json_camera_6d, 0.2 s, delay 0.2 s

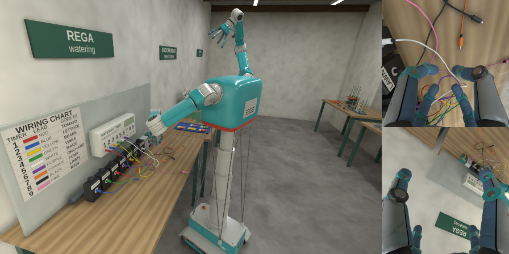R 186 -651 1417, -66 64 40, -39 17 -90, 126, tips 0 -73 123, 72 0 123, 0 72 123, -72 0 123. L -251 112 1367, -2 95 31, 91 -10 39, 34, tips 0 24 123, 24 0 123, 0 -24 123, -24 0 123. Base. Camera 777, 5 -93 -36
{"right": {"position": [0.186, -0.651, 1.417], "rotation": [0.647, 0.750, -0.139, -0.391, 0.170, -0.905], "gripper": 0.126, "thumb": [0.000, -0.073, 0.123], "index": [0.072, 0.000, 0.123], "middle": [0.000, 0.072, 0.123], "ring": [-0.072, 0.000, 0.123]}, "left": {"position": [-0.251, 0.112, 1.367], "rotation": [-0.406, -0.288, 0.867, 0.914, -0.105, 0.393], "gripper": 0.034, "thumb": [0.000, 0.024, 0.123], "index": [0.024, 0.000, 0.123], "middle": [0.000, -0.024, 0.123], "ring": [-0.024, 0.000, 0.123]}, "base": [0.000, 0.000, 0.000]}

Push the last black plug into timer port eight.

{"right": {"position": [0.186, -0.651, 1.417], "rotation": [0.646, 0.750, -0.138, -0.391, 0.170, -0.905], "gripper": 0.126, "thumb": [0.000, -0.073, 0.123], "index": [0.072, 0.000, 0.123], "middle": [0.000, 0.072, 0.123], "ring": [-0.072, 0.000, 0.123]}, "left": {"position": [-0.218, 0.143, 1.405], "rotation": [-0.831, -0.102, 0.547, 0.554, -0.246, 0.795], "gripper": 0.034, "thumb": [0.000, 0.024, 0.123], "index": [0.025, 0.000, 0.123], "middle": [0.000, -0.024, 0.123], "ring": [-0.024, 0.000, 0.123]}, "base": [0.000, 0.000, 0.000]}
